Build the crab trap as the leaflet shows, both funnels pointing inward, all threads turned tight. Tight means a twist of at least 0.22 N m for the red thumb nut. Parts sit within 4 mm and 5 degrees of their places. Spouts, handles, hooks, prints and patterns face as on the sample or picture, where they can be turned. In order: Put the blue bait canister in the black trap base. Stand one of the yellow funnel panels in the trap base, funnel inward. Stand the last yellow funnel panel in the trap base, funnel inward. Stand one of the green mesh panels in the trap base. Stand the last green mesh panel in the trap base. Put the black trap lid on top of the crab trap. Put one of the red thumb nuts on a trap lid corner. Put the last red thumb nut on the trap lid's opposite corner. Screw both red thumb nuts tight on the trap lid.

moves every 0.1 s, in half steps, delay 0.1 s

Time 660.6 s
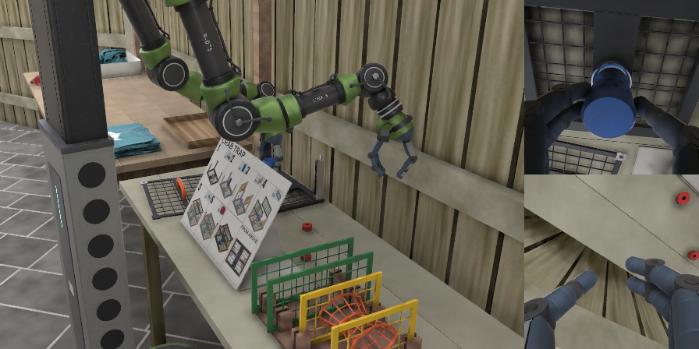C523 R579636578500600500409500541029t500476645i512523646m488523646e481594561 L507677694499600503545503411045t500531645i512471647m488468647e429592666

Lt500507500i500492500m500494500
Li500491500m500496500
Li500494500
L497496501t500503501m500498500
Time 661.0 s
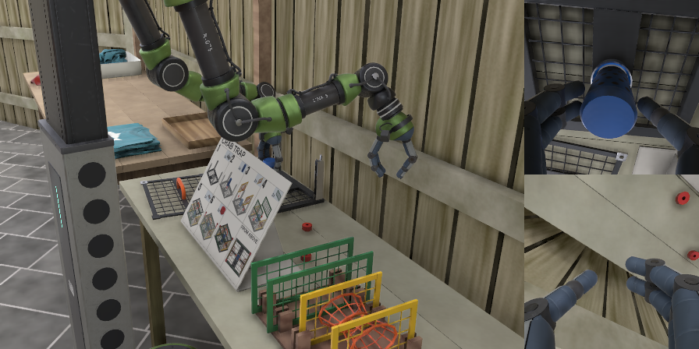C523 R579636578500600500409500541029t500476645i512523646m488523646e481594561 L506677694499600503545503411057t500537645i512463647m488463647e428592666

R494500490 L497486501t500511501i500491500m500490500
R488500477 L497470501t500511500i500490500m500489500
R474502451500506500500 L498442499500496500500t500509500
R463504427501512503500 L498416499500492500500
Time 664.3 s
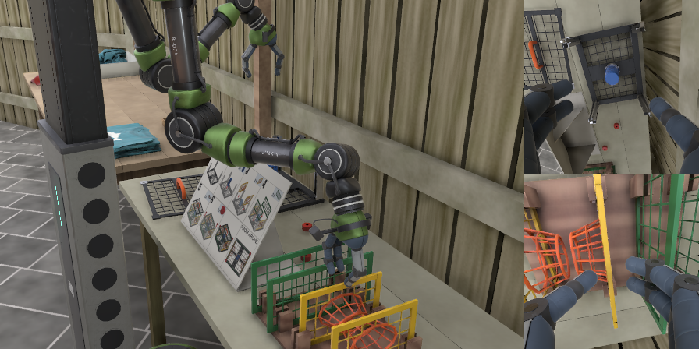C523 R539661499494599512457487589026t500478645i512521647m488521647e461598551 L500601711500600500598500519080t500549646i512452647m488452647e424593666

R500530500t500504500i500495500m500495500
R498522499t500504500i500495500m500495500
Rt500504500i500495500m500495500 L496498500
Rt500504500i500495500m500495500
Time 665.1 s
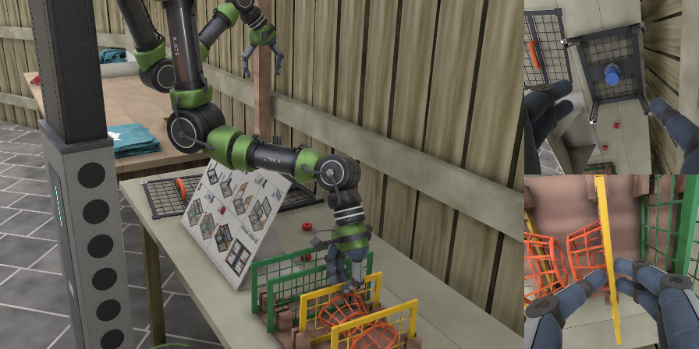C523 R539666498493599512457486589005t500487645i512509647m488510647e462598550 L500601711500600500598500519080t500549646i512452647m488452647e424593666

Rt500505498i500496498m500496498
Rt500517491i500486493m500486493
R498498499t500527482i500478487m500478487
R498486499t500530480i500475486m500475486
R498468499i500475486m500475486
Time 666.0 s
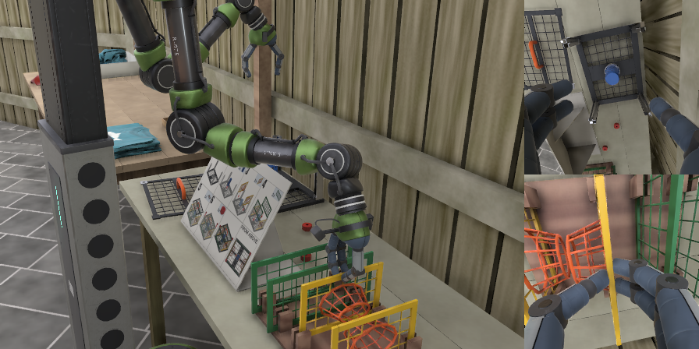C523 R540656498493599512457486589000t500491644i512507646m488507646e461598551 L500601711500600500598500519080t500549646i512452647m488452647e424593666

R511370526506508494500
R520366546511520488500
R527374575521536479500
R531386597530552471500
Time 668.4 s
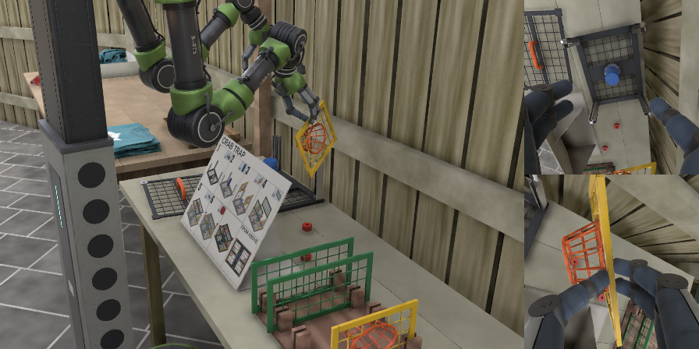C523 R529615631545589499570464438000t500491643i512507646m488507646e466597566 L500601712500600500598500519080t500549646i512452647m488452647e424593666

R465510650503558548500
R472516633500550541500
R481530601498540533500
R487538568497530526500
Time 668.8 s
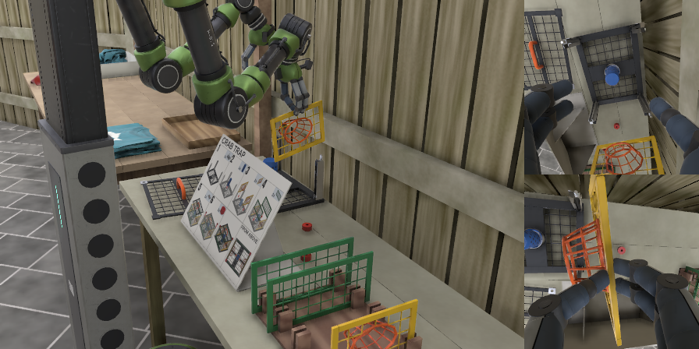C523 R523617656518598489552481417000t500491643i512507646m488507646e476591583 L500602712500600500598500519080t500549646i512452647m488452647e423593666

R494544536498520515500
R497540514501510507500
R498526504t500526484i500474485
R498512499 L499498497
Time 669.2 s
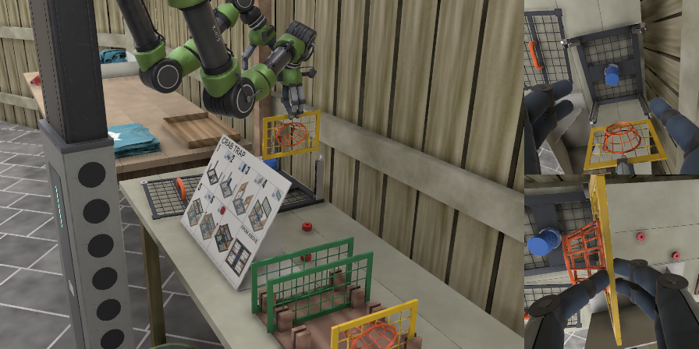C523 R522625662507599486544484412000t500491643i512507646m488507646e478590586 L500601712500600500598500519080t500549646i512452647m488452647e423593666

hold
hold
hold
hold
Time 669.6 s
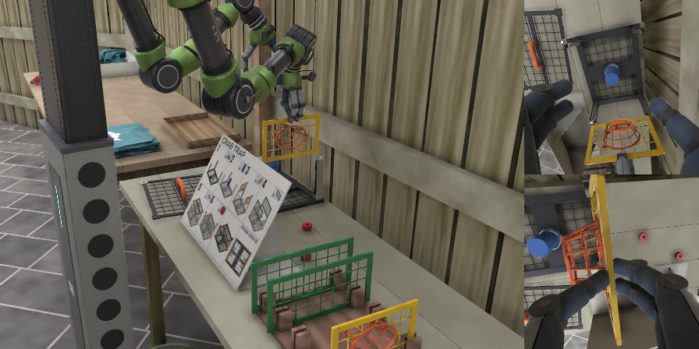C523 R522626663507599486544485412000t500491643i512507646m488507646e478590586 L500602712500600500598500519080t500549646i512452647m488452647e423593666

hold
R500498496
hold
hold
hold
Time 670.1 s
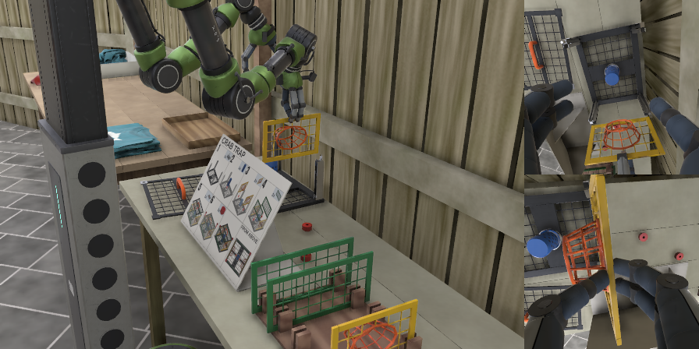C523 R522626662507599486544485412000t500491643i512507646m488507646e478590585 L500601712500600500598500519080t500549646i512452647m488452647e423593666

R499500497496500498500
R498502499493500496500
R498512499
R498522499
R498530499
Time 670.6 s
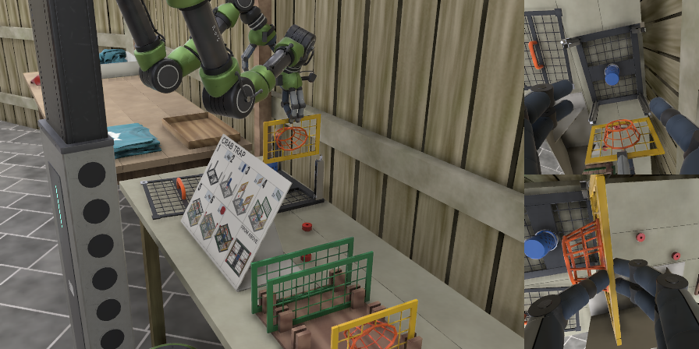C523 R522627662509598483544481412000t500491643i512507646m488507646e478589586 L500601712500600500598500519080t500549646i512452647m488452647e423593666

R499534497
R499530497
R499526497
hold
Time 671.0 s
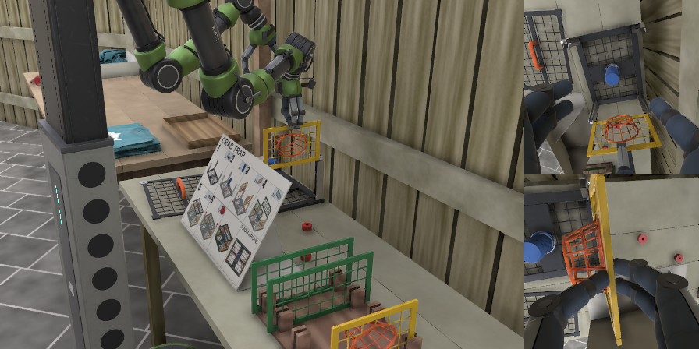C523 R522633662509598483544481412000t500491643i512507646m488507646e477590585 L500601712500600500598500519080t500549646i512452647m488452647e423593666

hold
Rt500526485i500474484m500473484
hold
hold
R497510496
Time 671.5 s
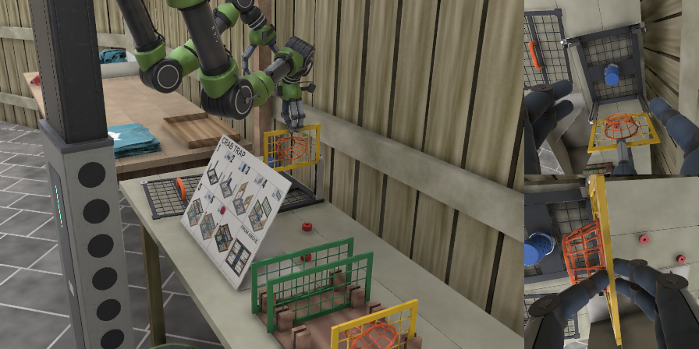C523 R522634662509598483544481412000t500491644i512507646m488507646e477590585 L500601712500600500598500519080t500549646i512452647m488452647e423593666

R497524496
R497548496
R498568499
R498582499499500497500
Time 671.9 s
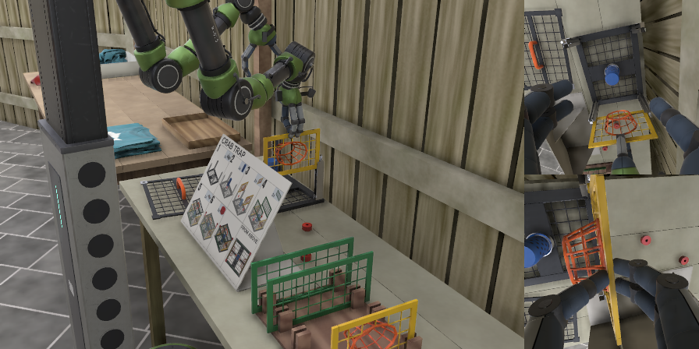C523 R522642662509598483544481412000t500491644i512507646m488507646e477590585 L500601712500600500598500519080t500549646i512452647m488452647e423593666

R498586499
R499586497
R499584497
R499572497
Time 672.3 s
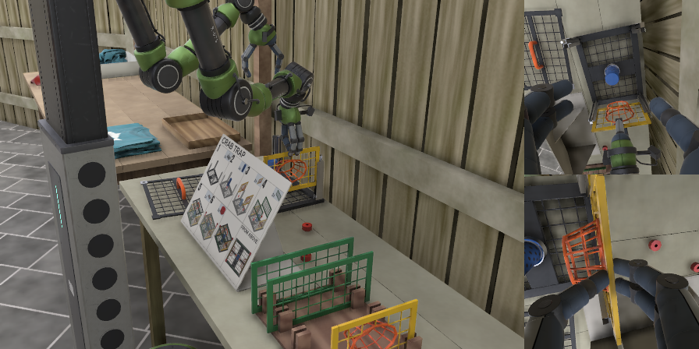C523 R522657662510598482544480412000t500491644i512507646m488507646e477590585 L500601712500600500598500519080t500549646i512452647m488452647e423593666

R497556496
R497540496
R497528496
hold
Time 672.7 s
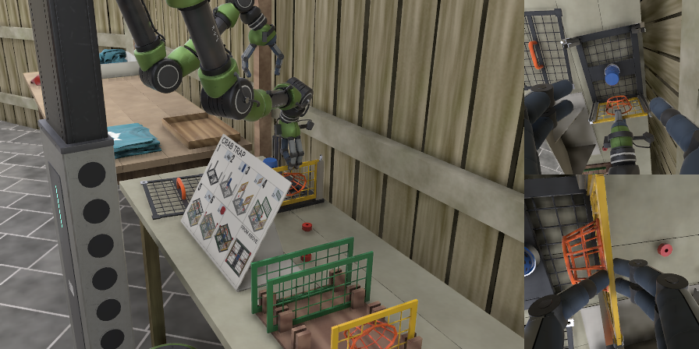C523 R522666662510598483544480412000t500491644i512507646m488507646e477590586 L500601712500600500598500519080t500549646i512452647m488452647e423593666

hold
R499502497
hold
hold
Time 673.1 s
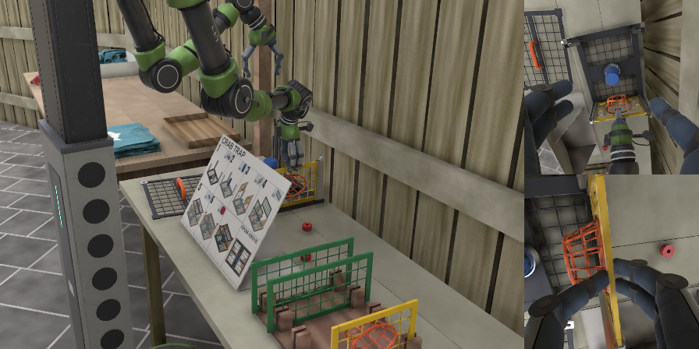C523 R522666663510598483544480412000t500491644i512507646m488507646e477590586 L500601712500600500598500519080t500549646i512452647m488452647e423593666

Rt500513494i500486493m500485493
Rt500499500i500499500m500499500
Rt500499500i500501500m500501500
Rt500498500i500503500m500503500
Rt500497500i500503500m500503500
R499500497t500491501i500510500m500510500
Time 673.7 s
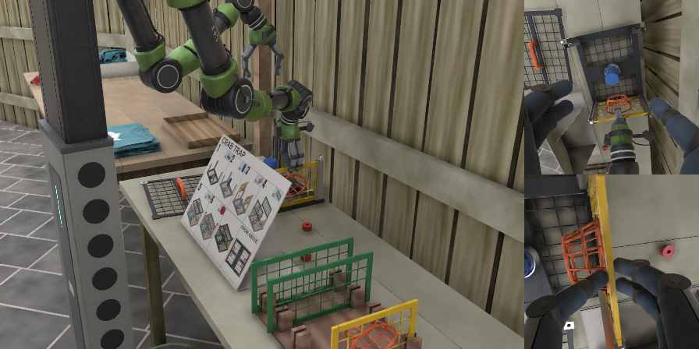C523 R522666662510598483544480412006t500488644i512510646m488511647e477590586 L500602712500600500598500519080t500549646i512452647m488452647e423593666

Rt500489501i500510500m500510500
Rt500494501
hold
R497490496t500498500i500504500m500504500
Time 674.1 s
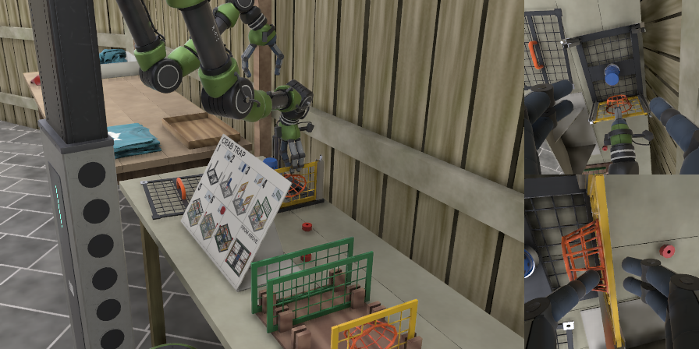C523 R522666662510598483544480412024t500479645i512520646m488520647e477590586 L500601712500600500598500519080t500549646i512452647m488452647e423593666

R499478497
R501462494m500502500
R508446486
R520438463
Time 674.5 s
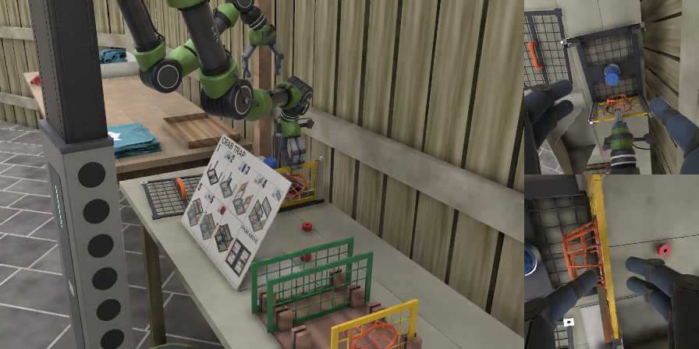C523 R523661662510598483544480412028t500477645i512523646m488522647e477590585 L500602712500600500598500519080t500549646i512452647m488452647e423593666

R537440433500498500500
R551450403500486491500
R562462376504468477500
R564472359505448462500
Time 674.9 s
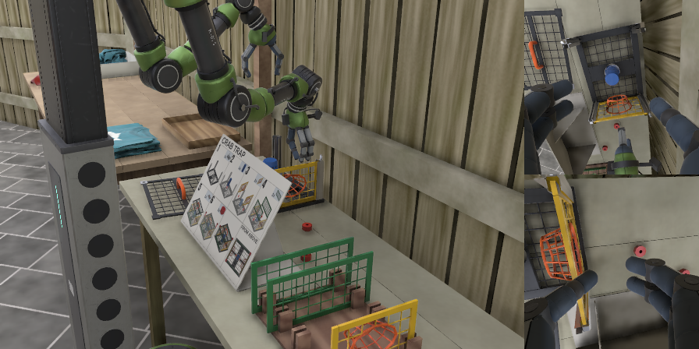C523 R531652648516598485549479416029t500477645i512523646m488522647e474594575 L500602712500600500598500519080t500549646i512452647m488452647e423593666

R561480349503434454500
R557486344498426451500
R551492341491422450500
R548496339486422451500
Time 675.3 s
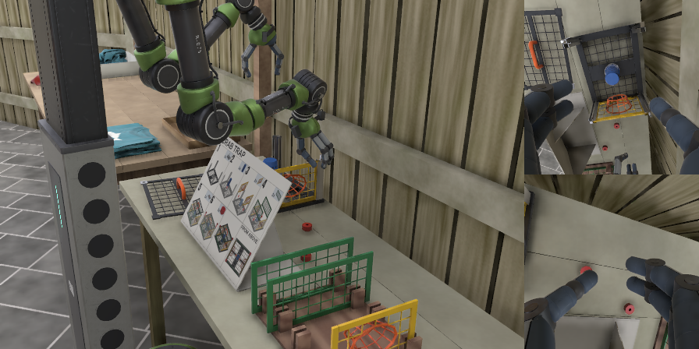C523 R542649622546589499571463441029t500477645i512523646m488522647e461598558 L500601712500600500598500519080t500549646i512452647m488452647e423593666

R542498338480420453500
R536498335475420454500
R532498335470418458500
R527498332466418463500
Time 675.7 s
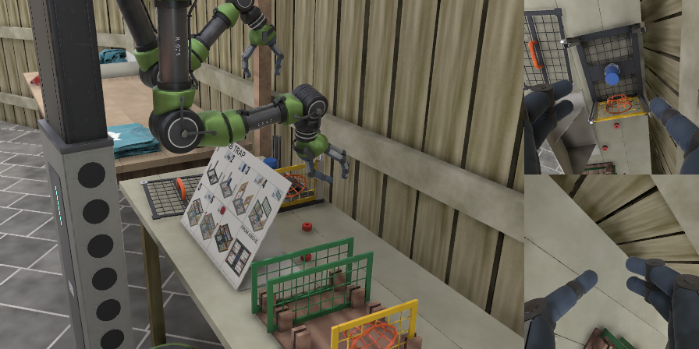C523 R550648594565575517576438483029t500477645i512523646m488522647e447597550 L500601712500600500598500519080t500549646i512452647m488452647e424593666

R525498331461416467500
R520498331456416471500
R516500331452416476500
R513500329450418484500
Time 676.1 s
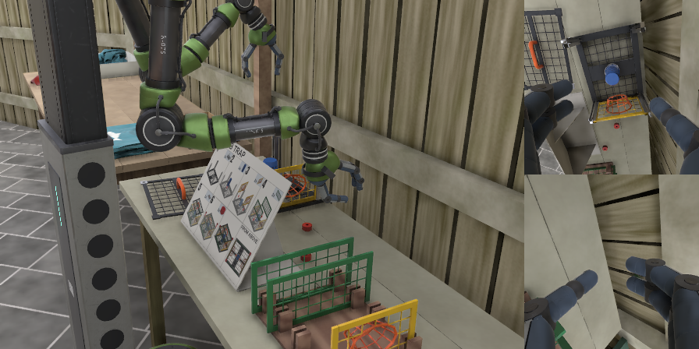C523 R553647566565568534559427534029t500477645i512523646m488522647e441597554 L500601712500600500598500519080t500549646i512452647m488452647e424593666

R511498328447418489500
R508496328446418495500
R505496329444418501500
R504496328446420507500
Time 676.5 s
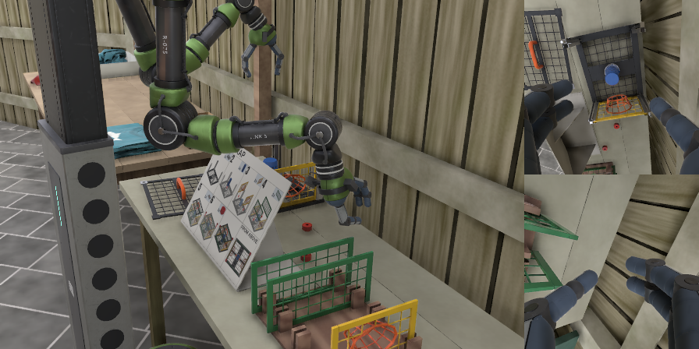C523 R555647538549577541527442577029t500477645i512523646m488522647e450598556 L500601712500600500598500519080t500549646i512452647m488452647e424593666

R503498330445422513500
R501498329446422518500
R500498331448424524500
R498502334451426530500
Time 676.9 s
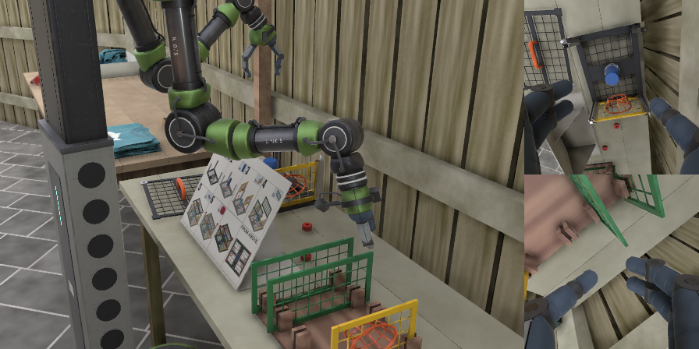C523 R554647509524592532490469595029t500477645i512523646m488522647e464598549 L500601712500600500598500519080t500549646i512452647m488452647e424593666

R498506339456430535500
R496512349464440533500
R495518365475458525500
R493530393485478515500
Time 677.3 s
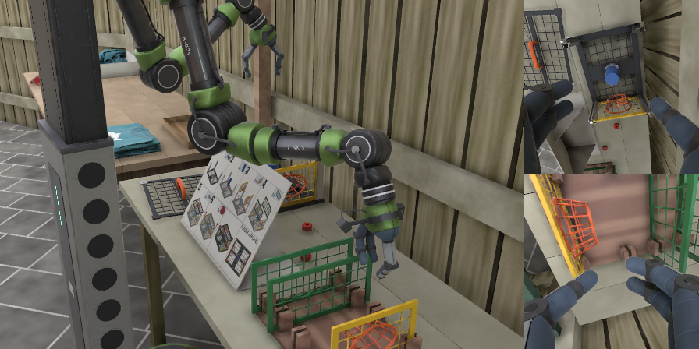C523 R553650483497599515460485590029t500477645i512523646m488522647e476595539 L500601711500600500598500519080t500549646i512452647m488452647e424593666

R494540428493490505500
R494546460
R496544482
R497534496
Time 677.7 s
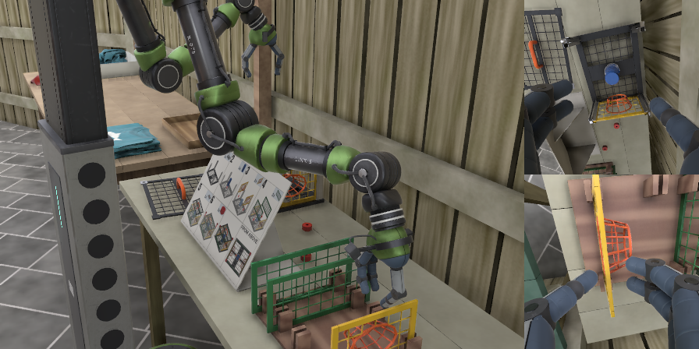C523 R552657473494599512456486589029t500477645i512523646m488522647e480593535 L500601711500600500598500519080t500549646i512452647m488452647e424593666

hold
R499506502
hold
hold
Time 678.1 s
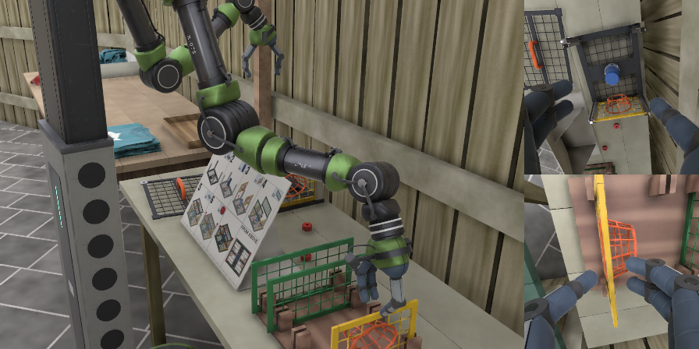C523 R552660473494599512457487589029t500477645i512523646m488522647e480593535 L500601711500600500598500519080t500549646i512452647m488452647e424593666

hold
hold
hold
R496496503
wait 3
R497512501498500499500t500503500i500496500m500496500
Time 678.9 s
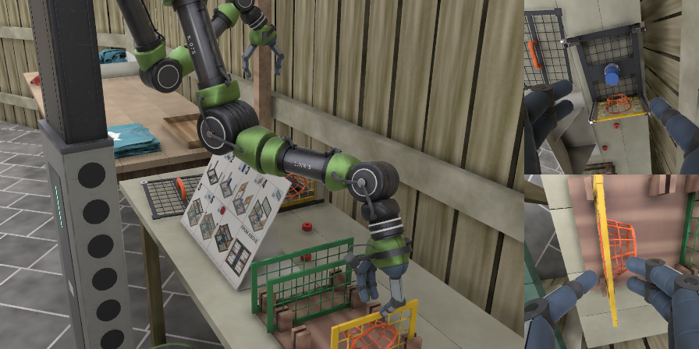C523 R552660473494599512457487589029t500477645i512523646m488522647e480593535 L500601711500600500598500519080t500549646i512452647m488452647e424593666

R497524501t500504500m500495500
R497534501i500495500m500495500
R497534501498500499500t500504500i500495500m500495500
R499524502t500504500i500495500m500495500
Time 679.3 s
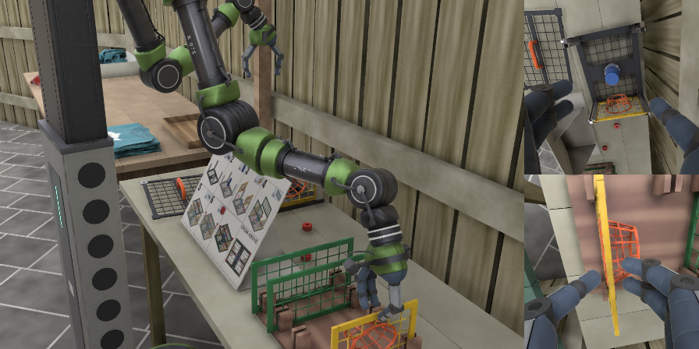C523 R552665473494599511457487589019t500481645i512518646m488517647e480593535 L500601711500600500598500519080t500549646i512452647m488452647e424593666

Ri500495500m500495500
Rt500504500i500495500m500495500
Rt500504500i500495500m500495500
Ri500495500m500495500
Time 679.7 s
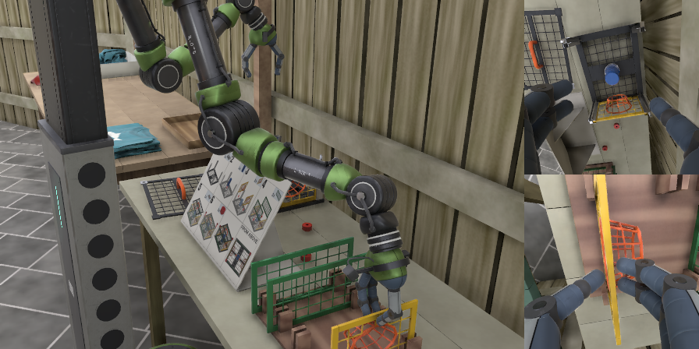C523 R552666473494599511456488589009t500486645i512512647m488512647e480593535 L500601711500600500598500519080t500549646i512452647m488452647e424593666

Rt500504501i500495500m500495500
Rt500504501i500495500m500495500
Rt500499500i500495500m500499500
Rt500506497i500495498m500494498
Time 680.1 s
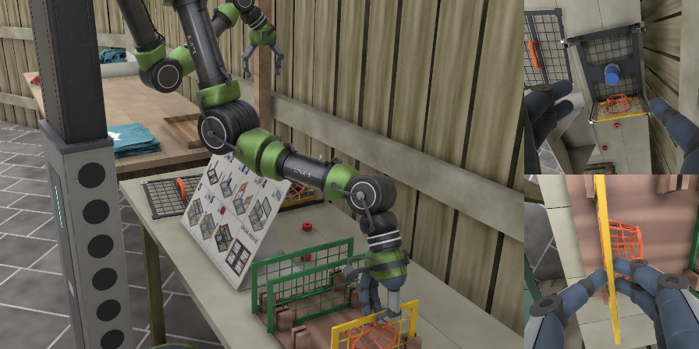C523 R552666473494599511456488589004t500488646i512508647m488508647e480593535 L500601711500600500598500519080t500549646i512452647m488452647e424593666

R496496500t500519489i500486492m500485492
R497484501t500530481i500478487m500477487
R498464499t500531480i500476486m500475485
R497436501
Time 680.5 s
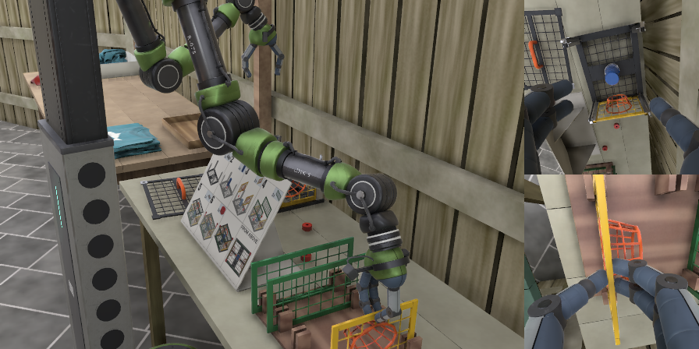C523 R552664473494599511457488589000t500490644i512507646m488507646e480593535 L500601711500600500598500519080t500549646i512452647m488452647e424593666

R498408504t500529482
R499382513
R503364531
R507356558
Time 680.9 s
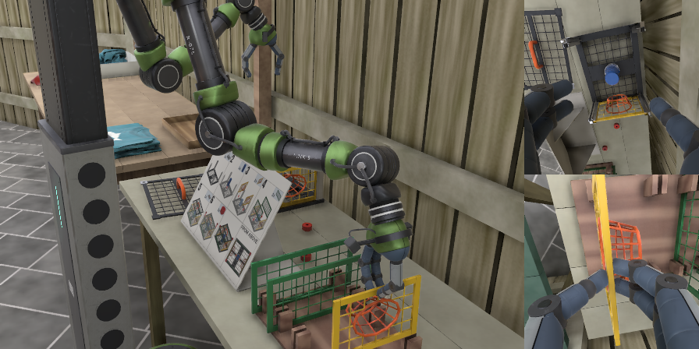C523 R552647475495599510456488589000t500490644i512507646m488507646e478594537 L500601711500600500598500519080t500549646i512452647m488452647e424593666

R509358583
R508364605
R508372618
R504378625
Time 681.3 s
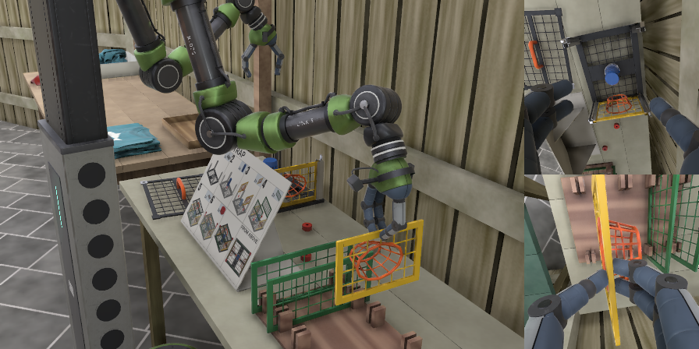C523 R554623491495599510456489589000t500490644i512507646m488507646e478594541 L500601711500600500598500519080t500549646i512452647m488452647e424593666

R501382626
R498388615
R498398599
R496422573
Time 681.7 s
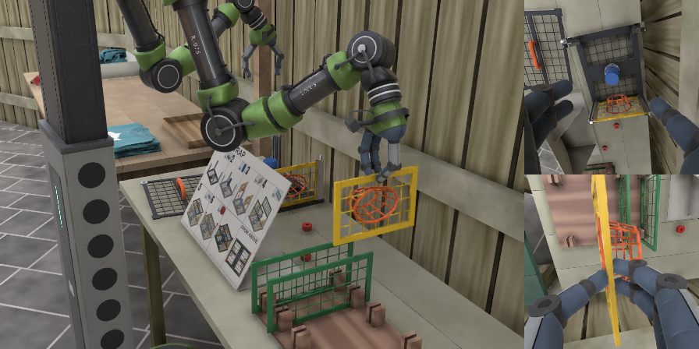C523 R555604511495599510456489589000t500490644i512507646m488507646e481594545 L500601712500600500598500519080t500549646i512452647m488452647e424593666

R498446549
R498470524
R499484511
hold
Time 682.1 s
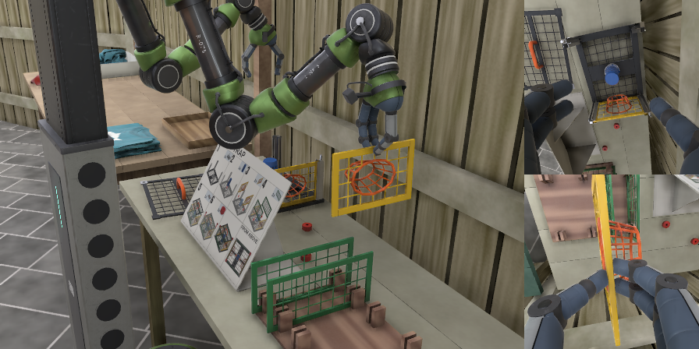C523 R555597517495599510456488589000t500490644i512507646m488507646e485593545 L500601711500600500598500519080t500549646i512452647m488452647e424593666

hold
hold
B497502503
B487506513
B472512526
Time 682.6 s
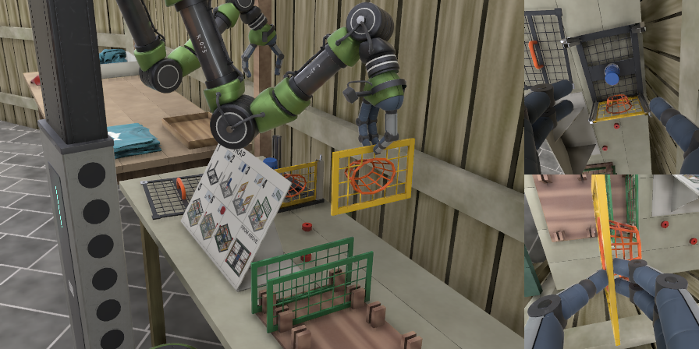C523 R555598518494599511456488589000t500490644i512507646m488507646e483593546 L499602712500600500598500519080t500549646i512452647m488452647e420593666

B459517539
B450521547
B446523551
B446523550
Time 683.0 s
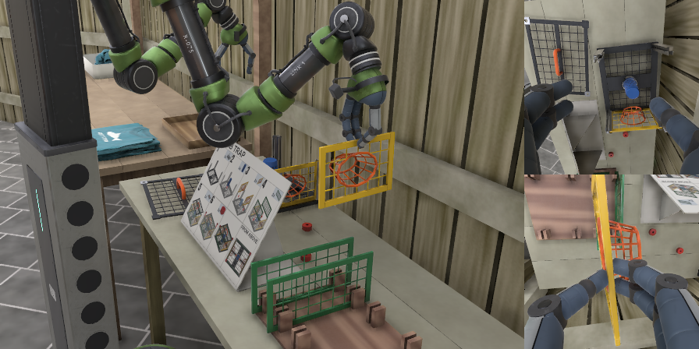C523 R543597532493599510446488583000t500490644i512507646m488507646e467593553 L464601718500600500595500531080t500549646i512452647m488452647e389593663

R506502499 B452520546
B462516537
B476510524
Rt500528483i500476485m500475485 B491504512
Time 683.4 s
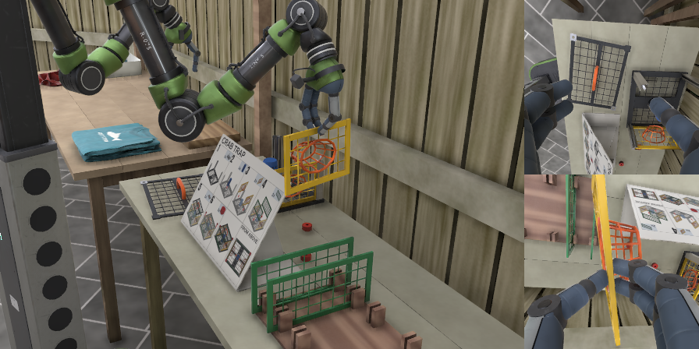C523 R527596546493599509436488576000t500490644i512507646m488507646e453593556 L426601721501600500591499542080t500549646i512452647m488452647e364593658

B506500512
B519499526
B531499545
B538499557
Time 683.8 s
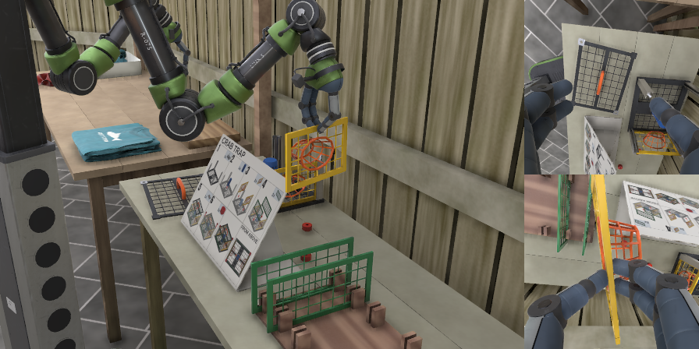C523 R533597557492599509431488572000t500490644i512507646m488507646e460593567 L422601725500600501588499548080t500549646i512452647m488452647e363593662

B541500561
B538500558
B531500547
B520500530
